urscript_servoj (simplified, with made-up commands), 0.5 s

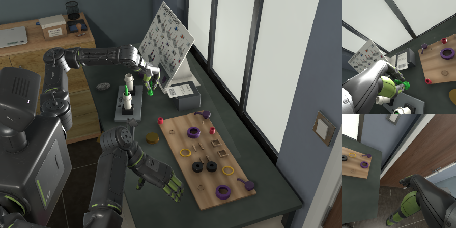R joints 107 19 -77 111 -106 103 -92, 426 -2 281, 0 0 -100, 100 0 0, 96, tips 15 -12 123, 21 106 124, 4 106 125, -13 107 122, -28 104 102. L joints 85 113 -73 117 65 -82 52, 286 602 190, -8 6 -100, -64 -77 0, 2, tips 15 -37 124, 24 -54 126, 6 -55 125, -10 -42 56, -22 -41 51. Torso joints 421. Base. Camera 565 -705 1183, -11 75 -65, 99 15 0
right: servoj([1.8615, 0.3347, -1.3354, 1.9351, -1.8481, 1.7897, -1.6114])
right: rq_move(0)
right: set_thumb([0.015, -0.012, 0.123])
right: set_index([0.021, 0.106, 0.124])
right: set_middle([0.004, 0.106, 0.125])
right: set_ring([-0.013, 0.107, 0.122])
right: set_little([-0.028, 0.104, 0.102])
left: servoj([1.4868, 1.9785, -1.2811, 2.0352, 1.1263, -1.4249, 0.9054])
left: rq_move(249)
left: set_thumb([0.015, -0.037, 0.124])
left: set_index([0.024, -0.054, 0.126])
left: set_middle([0.006, -0.055, 0.125])
left: set_ring([-0.010, -0.042, 0.056])
left: set_little([-0.022, -0.041, 0.051])
set_torso([0.421])
set_base([0.000, 0.000, 0.0000])

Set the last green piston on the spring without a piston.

right: servoj([1.8602, 0.3350, -1.3366, 1.9368, -1.8497, 1.7893, -1.6101])
left: servoj([1.5266, 2.1542, -1.3298, 1.7998, 1.2180, -1.2646, 0.5206])
left: rq_move(255)
left: set_thumb([0.016, -0.047, 0.121])
left: set_index([0.023, -0.048, 0.124])
left: set_middle([0.006, -0.049, 0.123])
left: set_ring([-0.011, -0.043, 0.056])
left: set_little([-0.021, -0.041, 0.051])
set_base([0.000, 0.000, 0.0003])
